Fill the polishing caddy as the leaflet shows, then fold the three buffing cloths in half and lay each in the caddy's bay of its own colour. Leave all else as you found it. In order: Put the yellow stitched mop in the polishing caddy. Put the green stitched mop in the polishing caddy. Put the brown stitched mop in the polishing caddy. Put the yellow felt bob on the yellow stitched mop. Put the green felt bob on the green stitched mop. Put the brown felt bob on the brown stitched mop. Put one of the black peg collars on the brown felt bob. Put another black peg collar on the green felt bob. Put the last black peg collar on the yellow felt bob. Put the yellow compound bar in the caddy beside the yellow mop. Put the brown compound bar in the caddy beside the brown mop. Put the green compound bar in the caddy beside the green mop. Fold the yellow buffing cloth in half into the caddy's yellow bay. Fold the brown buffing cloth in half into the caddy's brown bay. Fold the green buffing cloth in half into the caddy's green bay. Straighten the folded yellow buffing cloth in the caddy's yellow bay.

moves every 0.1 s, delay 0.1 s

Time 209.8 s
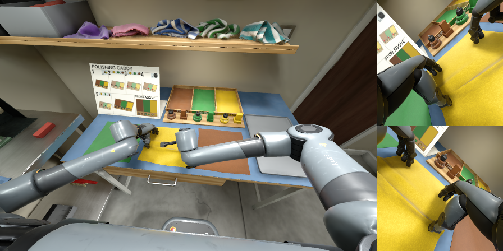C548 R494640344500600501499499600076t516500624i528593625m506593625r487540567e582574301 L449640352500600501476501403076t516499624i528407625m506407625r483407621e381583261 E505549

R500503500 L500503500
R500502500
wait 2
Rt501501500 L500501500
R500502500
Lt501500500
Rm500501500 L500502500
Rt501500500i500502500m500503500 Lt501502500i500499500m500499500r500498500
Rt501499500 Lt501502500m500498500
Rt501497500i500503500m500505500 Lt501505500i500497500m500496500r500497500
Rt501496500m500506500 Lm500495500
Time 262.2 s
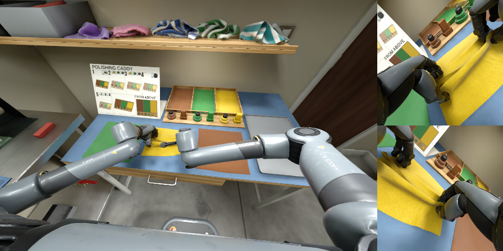C548 R494640346500600503499497600000t518545620i525558625m506554622r486543557e582576301 L450640351499600502477502403052t517487624i527419625m506419625r484419621e382585261 E505549

hold
Lt501496499i500503500m500503500r500503500
Lt500495499i500505500m500505500r500505500
Lt500496499m500505500
Lt500495500i500502500m500501500r500505500
Lt502480497i499509499m500504499r500504500
Lt503467493i499516497m500507498
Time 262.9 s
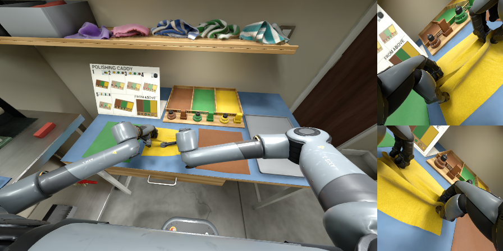C548 R494640346500600503499497600000t518545620i525558625m506554622r486543557e582576301 L450641351499600502477501403045t516486624i526425625m506424624r485426621e382585261 E505549

Lt504462489i499518495m500510497r500503500
Lt502474491i499515496m500510498r501506500
Lt500494499i500506499m500508500r501508500
Lt499505503i500501501m500503501r501508500
Lt499508504i500501501r501506500
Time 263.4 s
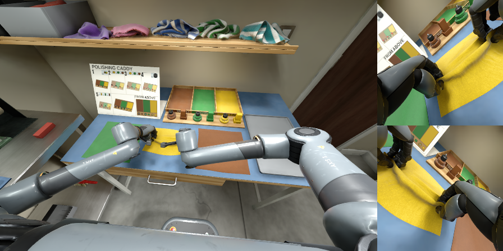C548 R494640345500600503499497600000t518545620i525558625m506554622r486543557e582576301 L450641351500600502477502403002t518456618i525439622m506435623r486434621e382585261 E505549

Lt499508504i500499501m500500501r500503500
Lt499511503i500495501m500497501r500497500
Lt499514503i501491502m500495501r499493500
Lt499514502i501491501m500494501r499493500
Lt500513502i501492501m500494501
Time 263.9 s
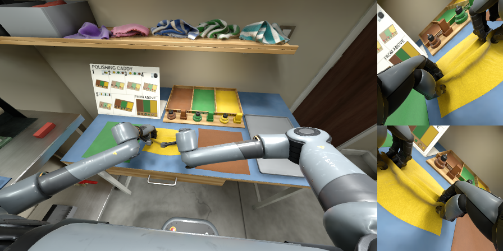C548 R494640345500600503499497600000t518545620i525558625m506554622r486543557e582576301 L450641351500600502477502403018t517468622i525434624m506433624r486432621e382585261 E505549

Lt500512502i501494501m500497501
Lt500511502i500498501
L499503500t500507501i500499500
Lt500502501i500501500r500503500
Lt500491499i500505499m500503499r500505500
Lt501482496i499510498m500506498
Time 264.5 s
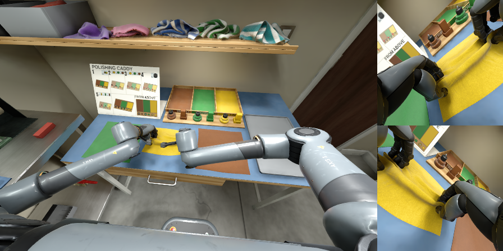C548 R494640345500600503499497600000t518545620i525558625m506554622r486543557e582576301 L450641352500600502477502403030t517475623i526428625m506429625r485430621e382585261 E505549

Lt502474491i499514496m500508497
Lt503472490i499514496m500508498r500502500
Lt502483493i499510497m500507499r500503500
Lt501492497i499507498m500505499r500503500
Lt502487494i499511497m500507498r500504500
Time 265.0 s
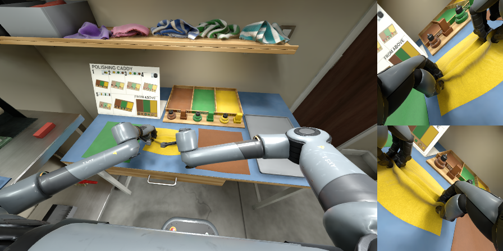C548 R494640345500600503499497600000t518545620i525558625m506554622r486543557e582576301 L449641352500600502477502403001t518455618i525439623m506436623r486436621e382585261 E505549

Lt502488495m500507498
Lt503482491i499515495m500509497r500503500
Lt503481490m500509497r500502500
Lt503479489i499517494m500510497r500502500
Lt503478489
Lt503478488i499518493m500510496r500502500
Lt503477488i498519493m500511496r500502500
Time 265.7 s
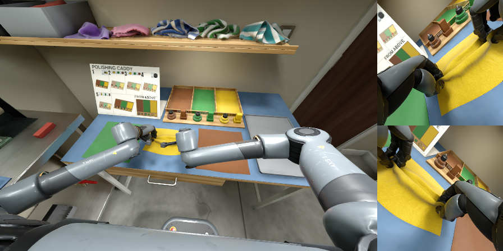C548 R494640345500600503499497600000t518545620i525558625m506554622r486543557e582576301 L450641352500600503477503403000t518455620i525439624m506438624r487443621e382585261 E505549

Lt503477487
hold
Lt503476487i498520492m500512496r500501500
hold
Lt503475486m500512495r500501500
R500501501 L500502500i498521491r500501500
R500499501 L500500499m500512495r500501500
R500496501 L500497499t504474486
R500492501 L499493500r500501500
R500490500 L500490500
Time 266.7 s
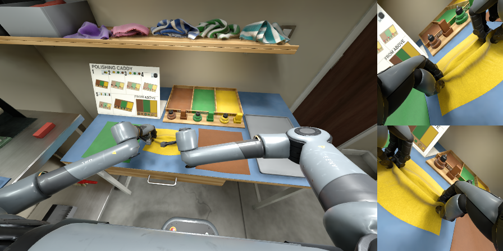C549 R494639345500600502499498600000t518545620i525558625m506554622r486543557e582576301 L450640351500600502477502403000t518455620i525439624m506439625r487445621e382585260 E505549

R500489500 L500488500
R500488500 L500488500
R500488500 L500488500m500512494
R500488500 L500488501
R500488500 L500488500
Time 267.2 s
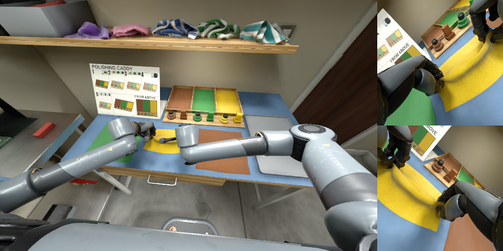C548 R494633345500600502499498600000t518545620i525559625m506554622r486543557e583573301 L449633351500600502477502403000t518455620i525439624m506439625r487445621e380582261 E505549

R500488500 L501488500
R500488500e500491503 L501488500
R500488500 L500488500
R500489500 L499488500
R500489499 L500488500
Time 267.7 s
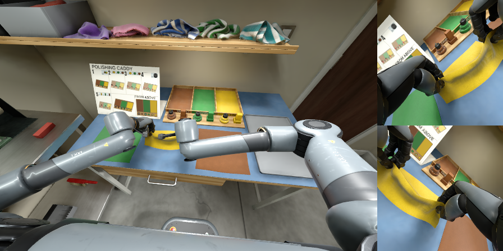C548 R494627345500600502499498600000t518545620i525558625m506554622r486543557e584570302 L450627351500600502477502403000t518455620i525439624m506439625r487445621e380579262 E505549

R500488499 L500488500
R500488500 L500488500
R500488500 L500488499
R500489500 L501489499
R500490500 L500490500
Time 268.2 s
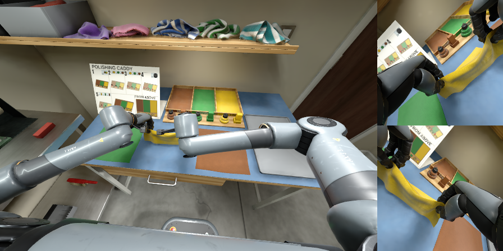C548 R494620345500600502499498600000t518545620i525558625m506554622r486543557e584567303 L450620351500600502477502403000t518455620i525439624m506439625r487445621e378575263 E505549

R500492500 L500492500
R500494500 L500494500
R500496500 L500496500
hold
hold
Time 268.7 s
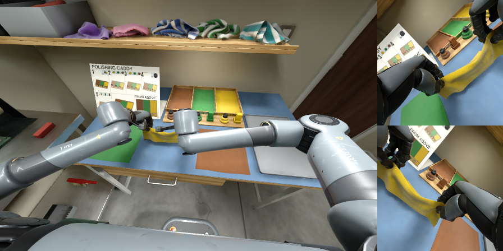C548 R494617345500600502499498600000t518545620i525558625m506554622r486543557e584566303 L450617351500600502477502403000t518455620i525439624m506439625r487445621e378574263 E505549

hold
hold
hold
hold
hold
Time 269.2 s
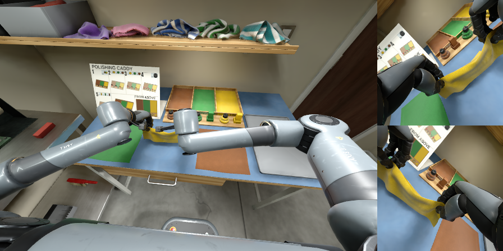C548 R494617345500600502499498600000t518545620i525558625m506554622r486543557e584566303 L450617351500600502477502403000t518455620i525439624m506439625r487445621e378574263 E505549

hold
hold
hold
hold
hold
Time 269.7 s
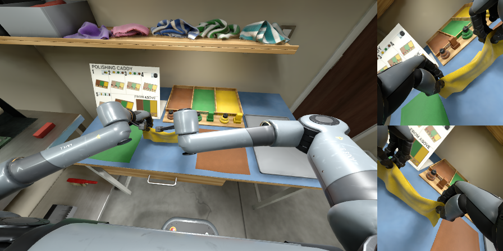C548 R494617345500600502499498600000t518545620i525558625m506554622r486543557e584566303 L450617351500600502477502403000t518455620i525439624m506439625r487445621e378574263 E505549

hold
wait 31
L500499500
R501499500e501500501 Le499500502
Re501503502 Le498502503
Re500507502 Le498506503
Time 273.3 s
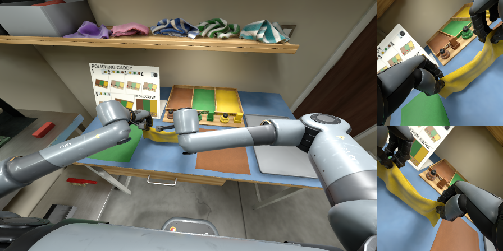C548 R494614346500600503499497600000t518545620i525558625m506554622r486543557e585564303 L450615351500600502477502403000t518455620i525439624m506439625r487445621e378572264 E505549

Re500508501 Le499507503
Re500509501 L501499500500501500500e499509503
Re500510502 Le499510503
Re500511502 Le499511503
Re499511502 Le499510503
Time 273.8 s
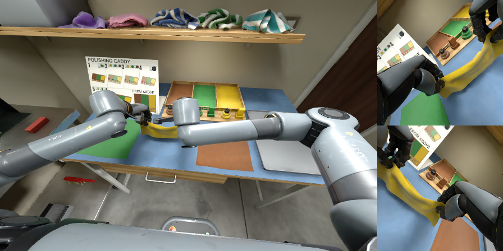C548 R494605345500600503499497600000t518545620i525559625m506554622r486543557e585560304 L450605352500600502477502403000t518455620i525439624m506439625r487445621e377568265 E505549

Re499511502 Le499510503
Re499511502 L500500499e499511503
R500500500e499510502 L500500499e500511503
Re499509501 Le500510503
Re499507501 Le500508503
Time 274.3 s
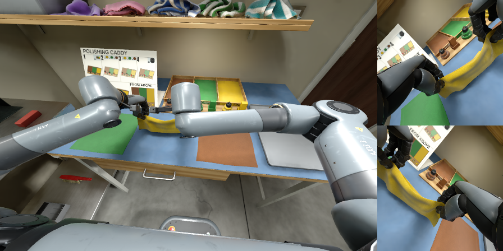C549 R494595346500600502499498600000t518545620i525559625m506554622r486543557e585556305 L450595351500600502477502403000t518455620i525439624m506439625r487445621e376563266 E505549

L500500500
R500500499 L500501500
Re499503500 Le501503501
hold
hold
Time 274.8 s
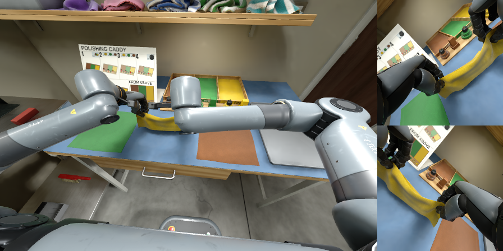C548 R494592345500600502499498600000t518545620i525559625m506554622r486543557e584555305 L450593351500600502477502403000t518455620i525439624m506439625r487445621e376563267 E505549

hold
hold
R499497499500501500500 L499496501501501501500
R498493498500502500500 L499492502501503501500
R497488497500504500500 L498488503502505500500
R496484495500506500500 L497484503504507500500
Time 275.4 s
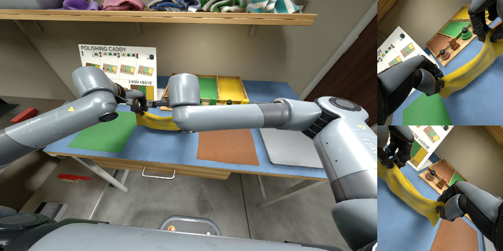C549 R493589345500600502502498600000t518545620i525559625m506554622r486543557e583554306 L449589352499600504473504404000t519455620i525439624m506439625r487445621e376562267 E505549

R494480494500508500500 L497480504505508501500
R493478493500508500500e486480506 L497478505505509501500e499496499
R493477494500508499500e487471505 L497477505505510501500e498494497
R494477494500508499500e487469503 L497477505505510501500m500512495
R493477493500509500500e487470502 L497477505505509501500
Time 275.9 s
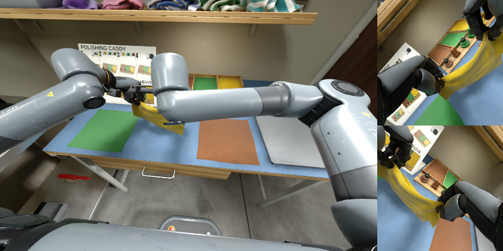C549 R490577341501600502517498598000t518545620i525559625m506553622r486543557e576542308 L447577355499599513456512411000t519455620i525439624m506440625r487445621e375558265 E505549

R493478494500509500500e486469500 L498478505505509501500
R493480495500507500500e487469498 L498479505505508501500i498522491r500501500
R494482495500506500500e490471496 L498482504504507501500
R496486496500505500500e492477496 L499486503503506500500t503473485
R497490497500504500500e494485497 L500491502502504500500
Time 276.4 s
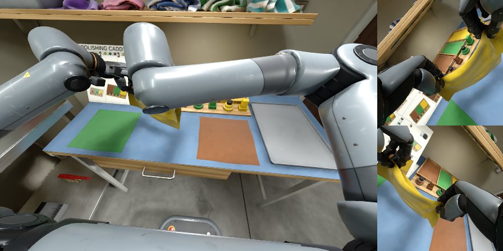C548 R486567339501600503530497595000t518546620i525559625m506553622r486543557e570527307 L446567358500598521444518419000t519455620i525439625m506440625r487446621e376557266 E505549

Re496493499 L500495501
Lm500512494
Li498523490
R500500500
hold
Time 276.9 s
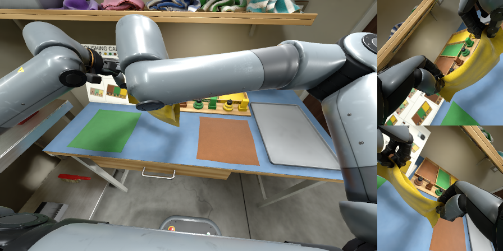C548 R486566338501600502532498595000t518546620i525559625m506553622r486543557e569525307 L446566358500598522443518420000t519455621i525439625m506440625r487446621e376557266 E505549

hold
hold
hold
hold
hold
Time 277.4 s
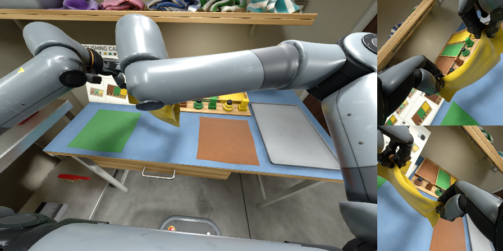C548 R486566338501600502532497595000t518546620i525559625m506553622r486543557e569525307 L446566358500598522443518420000t519455621i525439625m506440625r487446621e376557266 E505549

hold
hold
hold
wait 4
B502500494
B508500482
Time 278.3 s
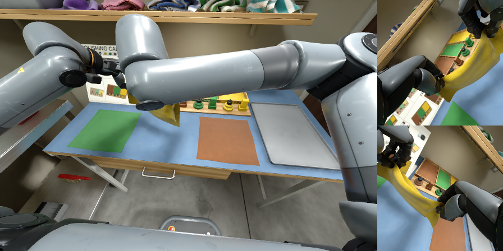C548 R486566338501600503532497595000t518546620i525559625m506553622r486543557e569525307 L446566358500598522443518420000t519455621i525439625m506440625r487446621e376557267 E505549

R501500501 L501500501 B514500465
R503501503 L503501503500501501500 B519499451
B524499440
L503500501 B528498433
R501500500 B529498429
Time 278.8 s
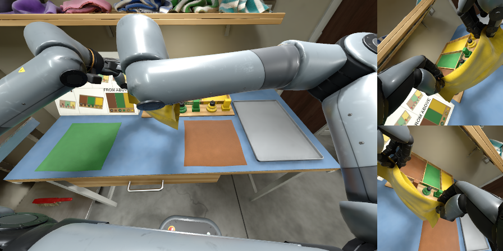C548 R486566338501600502532497595000t518546620i525558625m506553622r486543557e569525307 L447566359500597522442518421000t519455621i525439625m506440625r487446621e376557267 E505549

R501500500500501500500 B529498428
B528498432
Ri498478491m500487493 B526498437
B523499446
L499499499 B518499458
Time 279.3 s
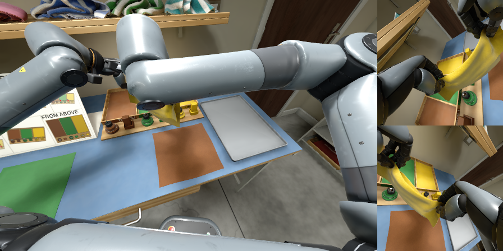C549 R486566338501600502533498594000t518545620i524558625m506553622r486543557e567525307 L447566358500598522442518421000t519455620i525439625m506440625r487446621e375557263 E505549

Ri498478490 B512499472
R498499498t504528485 B506499486
R497499497501499500500 L498499497
hold
Rt504528484m500486492 L499500499500500499500
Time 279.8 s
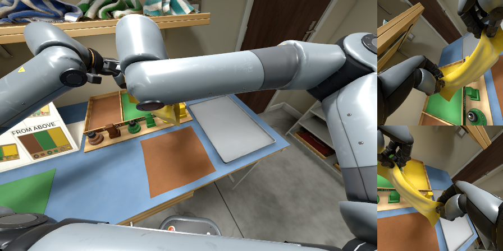C548 R486566338501600503532497595000t518546621i524558625m506553623r486543557e569525307 L446566359500597522442518420000t519455620i525439625m506440625r487446621e376557267 E505549

Ri498477490
hold
hold
L500499499
hold
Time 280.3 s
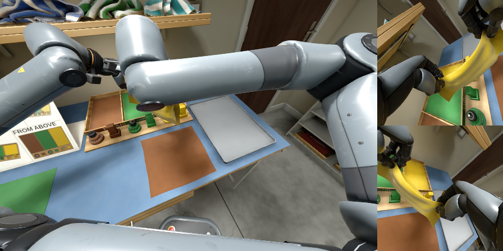C548 R486566338501600503532497595000t518545621i524558625m506553623r486543557e569525307 L446566358501598522442518420000t519455620i525439625m506440625r487446621e376557267 E505549

hold
B500500500
hold
hold
hold
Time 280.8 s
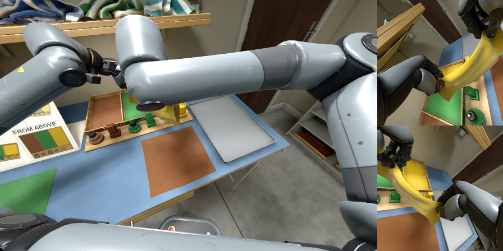C548 R486566338501600503532497595000t518545621i524558625m506553623r486543557e569525307 L446566358501598522442518420000t519455620i525439625m506440625r487446621e376557266 E505549

hold
hold
hold
hold
hold
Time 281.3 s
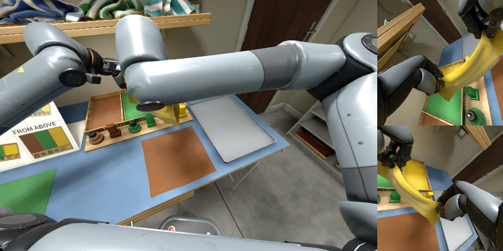C548 R486566338501600503532497595000t518545621i524558625m506553623r486543557e569525307 L446566358501598522442518420000t519455620i525439625m506440625r487446621e376557266 E505549

hold
hold
hold
hold
hold
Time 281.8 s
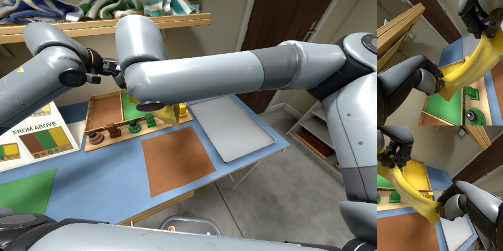C548 R486566338501600503532497595000t518545621i524558625m506553623r486543557e569525307 L446566358501598522442518420000t519455620i525439625m506440625r487446621e376557266 E505549

hold
hold
hold
hold
hold
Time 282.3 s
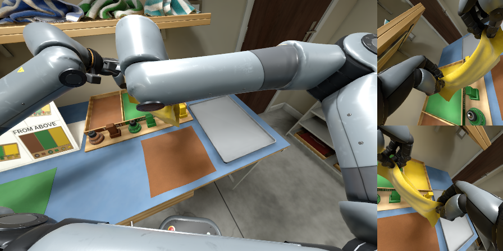C548 R486566338501600503532497595000t518545621i524558625m506553623r486543557e569525307 L446566358501598522442518420000t519455620i525439625m506440625r487446621e376557266 E505549

Re499494498 L500500500502502498500
R501499500500501499500 L500499500503503495500
R501497501501503498500e496489497 L500499500505505492500
R500497502501503498500e494487497 L500499502508507490500
R500497503501504497500e493487497 L499499504509508488500
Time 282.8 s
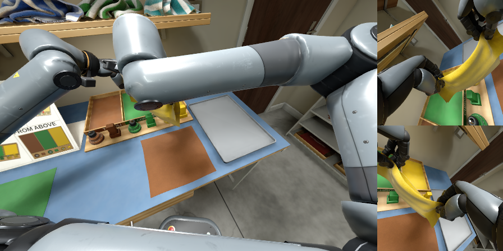C548 R486565339503600504535495594000t518545621i524558625m506553623r486543557e567521306 L447566359513595529439531427000t519455620i525439625m506440625r487446621e376566263 E505549

R500497503502504497500e492489497 L498500505509508487500
R500497504502504498500e492488496 L498500507509508487500
R499497505502504498500e491488496 L499500508509508488500
R498497506502504498500e490488496 L499501509509507489500
R498497506503504498500e490489496 L499502510508507489500
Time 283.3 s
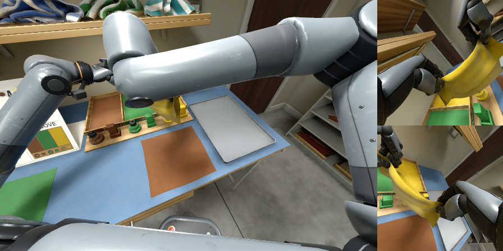C548 R486564342508599507541491591000t518545621i524558625m506553623r486543557e562514304 L447565363539583541439556444000t519454620i525439625m506440625r487446621e380582260 E505549

R497497507503504498500e489490496 L499502512507507490500
R497497508503504499500e489490496 L499501513506506491500
R496497508503504499500e489491496 L499502514505505492500
R496497508503504498500e487491496 L499502514505505493500
R495497508503504499500e487492496 L498502515504505494500
